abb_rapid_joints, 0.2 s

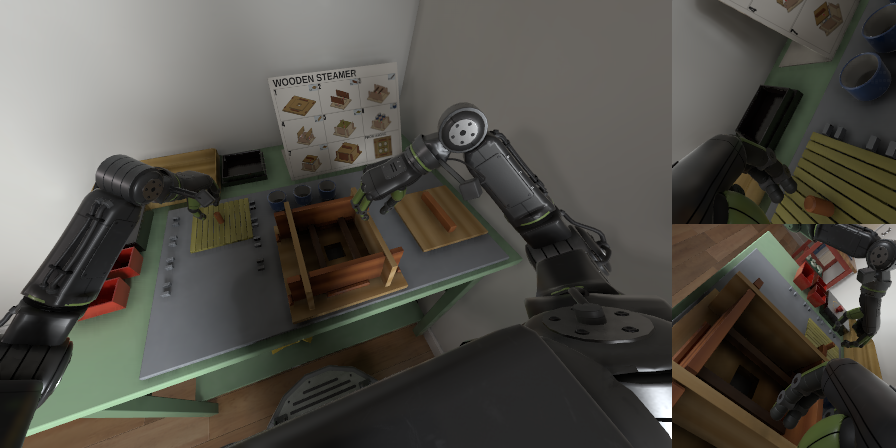R joints 35 54 -15 120 92 -89 -40, 396 -220 140, 18 1 -98, 11 99 3, 28, tips 15 25 125, 23 68 125, 7 68 126, -10 41 64, -22 40 58. L joints 53 29 -42 96 39 -79 9, 586 148 87, 14 14 -98, -87 50 -5, 32, tips 15 -23 124, 24 -70 125, 6 -70 125, -10 -40 66, -22 -39 59. Torso joints 377. Base. Head -19 51. Camera 95 -26 521, 60 -21 -77, -33 -94 0
T_ROB_R: MoveAbsJ [34.8,54.0,-15.1,120.3,92.4,-88.7,-40.2], vmax, fine, tool0;
T_ROB_R: g_MoveTo 27.6;
T_ROB_R: Set_thumb [14.6,25.4,124.5];
T_ROB_R: Set_index [23.4,67.9,125.4];
T_ROB_R: Set_middle [6.6,68.2,125.6];
T_ROB_R: Set_ring [-10.1,40.9,63.6];
T_ROB_R: Set_little [-22.0,39.8,57.6];
T_ROB_L: MoveAbsJ [52.7,29.5,-42.1,96.4,38.6,-79.5,9.1], vmax, fine, tool0;
T_ROB_L: g_MoveTo 32.3;
T_ROB_L: Set_thumb [15.0,-23.0,124.0];
T_ROB_L: Set_index [23.9,-70.4,125.5];
T_ROB_L: Set_middle [6.4,-70.1,125.2];
T_ROB_L: Set_ring [-9.7,-40.3,65.6];
T_ROB_L: Set_little [-21.5,-39.5,59.3];
Set_torso [377.4];
Set_base [0.0,0.0,0.0];
Set_head [-19.2,50.6];

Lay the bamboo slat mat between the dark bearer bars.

T_ROB_R: MoveAbsJ [35.3,55.0,-13.0,118.1,89.9,-86.3,-35.9], vmax, fine, tool0;
T_ROB_R: g_MoveTo 27.7;
T_ROB_R: Set_thumb [14.6,25.5,124.5];
T_ROB_R: Set_index [23.4,68.5,125.5];
T_ROB_R: Set_ring [-9.5,40.6,64.6];
T_ROB_R: Set_little [-21.0,39.8,58.6];
T_ROB_L: MoveAbsJ [54.3,26.5,-44.4,92.4,37.4,-80.5,8.3], vmax, fine, tool0;
T_ROB_L: g_MoveTo 32.4;
T_ROB_L: Set_thumb [15.1,-22.8,124.0];
T_ROB_L: Set_index [24.2,-70.4,125.4];
T_ROB_L: Set_middle [6.3,-70.2,125.2];
T_ROB_L: Set_ring [-9.7,-40.4,65.3];
T_ROB_L: Set_little [-21.3,-39.4,59.0];
Set_head [-19.1,50.5];
